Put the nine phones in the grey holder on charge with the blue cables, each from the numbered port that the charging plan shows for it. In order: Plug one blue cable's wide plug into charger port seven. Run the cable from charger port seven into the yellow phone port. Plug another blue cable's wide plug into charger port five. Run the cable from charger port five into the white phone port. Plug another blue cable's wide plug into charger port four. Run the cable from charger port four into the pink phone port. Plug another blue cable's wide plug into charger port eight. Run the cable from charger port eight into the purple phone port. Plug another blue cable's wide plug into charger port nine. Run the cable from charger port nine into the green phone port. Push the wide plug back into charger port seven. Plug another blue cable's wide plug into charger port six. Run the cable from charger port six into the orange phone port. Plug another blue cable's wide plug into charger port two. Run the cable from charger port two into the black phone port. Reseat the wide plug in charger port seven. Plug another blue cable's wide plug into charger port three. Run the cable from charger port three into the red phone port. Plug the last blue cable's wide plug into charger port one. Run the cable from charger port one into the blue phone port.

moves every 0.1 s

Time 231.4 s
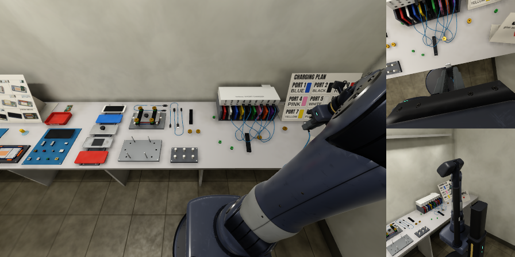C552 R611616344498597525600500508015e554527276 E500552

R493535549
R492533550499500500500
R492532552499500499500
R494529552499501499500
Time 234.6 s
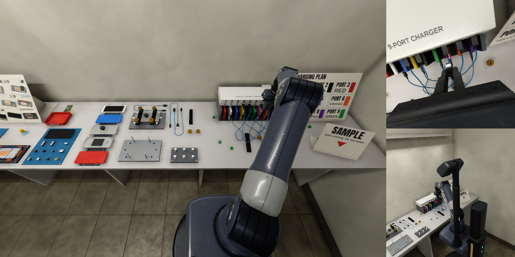C552 R609658413500599511600500500015e575570334 E500552

R497502502
R493505504499500500500
R488509508
R484511511499500500500
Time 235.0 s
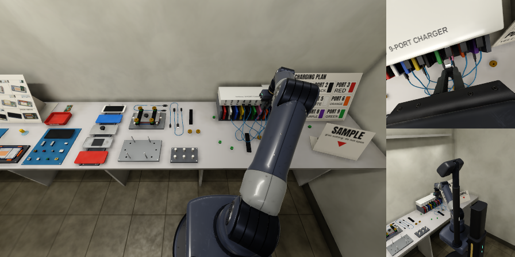C552 R607660415500599510600500501015e574572336 E500552

R483512512498500499500
R485510512
R490507510499500500500
R495503508
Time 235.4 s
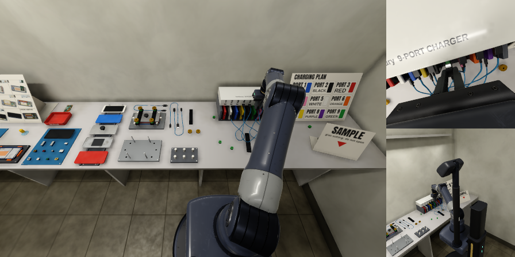C552 R601665420501600508600499501015e571578341 E500552

R498501507
R499499506
R500499505
R500499506
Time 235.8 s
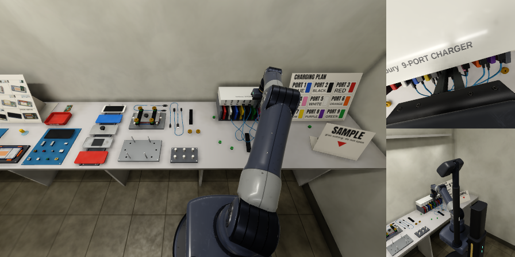C552 R600665423500600508600500501015e571582343 E500552

R500499507
R500499508
R500500511
R500500512
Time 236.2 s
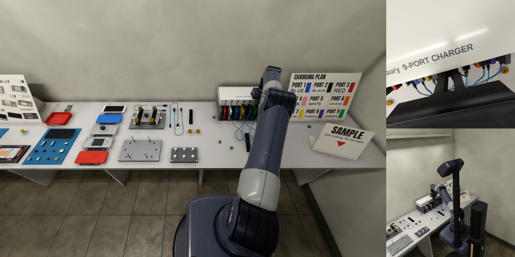C552 R600665425500600505600500501015e571587345 E500552

R500500513
R501500514
hold
hold
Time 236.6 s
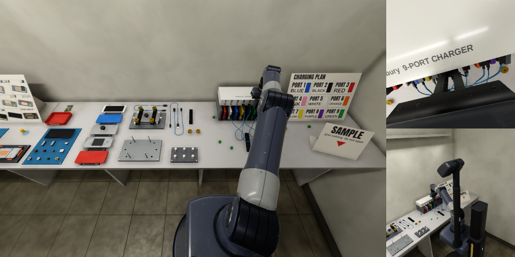C552 R600665426499600504600501501015e572589346 E500552

hold
hold
hold
R500500506
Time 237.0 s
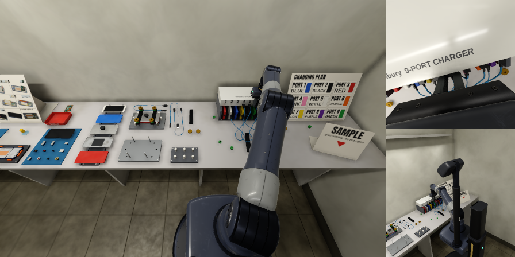C552 R600665426500600505600500501015e571589346 E500552

R500500503
R500500501
R500500499502500500511
R500499498
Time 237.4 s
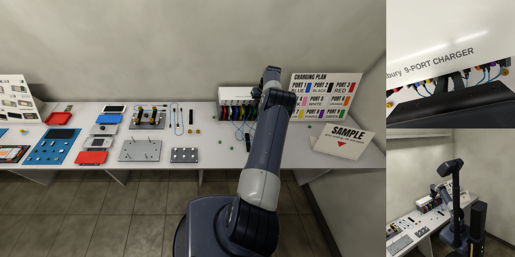C552 R600665426500600507600500501016e571586344 E500552

hold
hold
hold
R500496498
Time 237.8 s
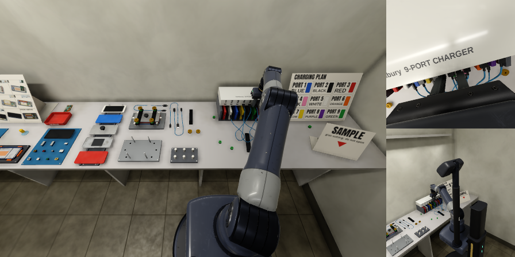C552 R600665425500600508600500501026e571585344 E500552

R500493497
R500487494
R500483490
R500481487
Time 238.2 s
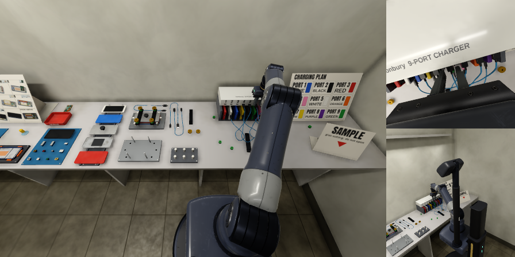C552 R600661424500600508600500501026e571579342 E500552

R499481486
R499486488
R500490491
R500495495
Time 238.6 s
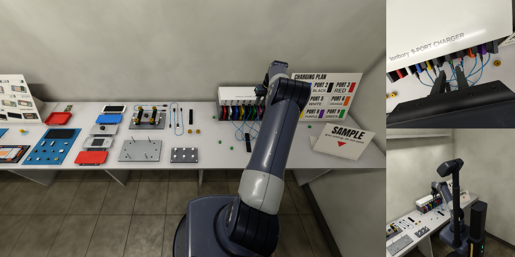C552 R600654418500600508600500501026e570572338 E500552

hold
hold
hold
R501498494500504499518
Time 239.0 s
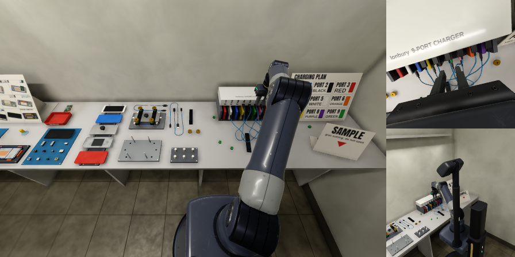C552 R600654418500600508600500501026e570571337 E500552

R504496488499509497500
R507495480498516495500
R508497474498523494500
R511496466496530492500
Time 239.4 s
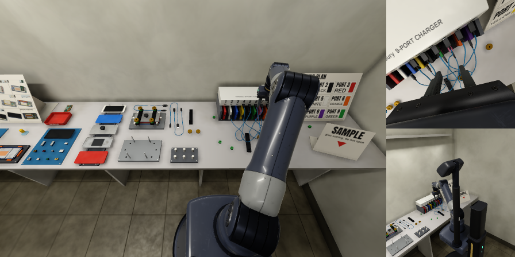C552 R603653408510599503596491472044e569564333 E500552

R514496458494537491500
R515498454492540491500
R516499453490542493500
R516502452489542495500
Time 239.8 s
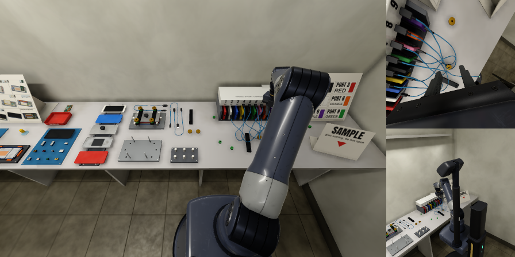C552 R610652389518597482561475425044e569559329 E500552

R515505451488540497500
R513510449488540501500
R512515449490539504500
R510521448491537507500
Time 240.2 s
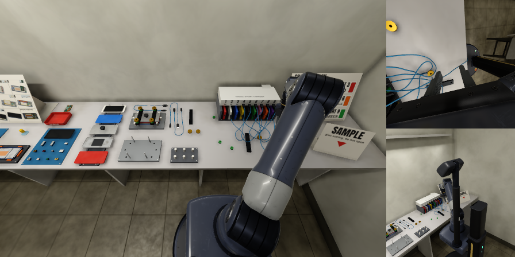C552 R616657367498592461510461408044e577562327 E500552

R508525446493536509500
R508528446495536511500
R507528447497535511500
R507529447499535511500
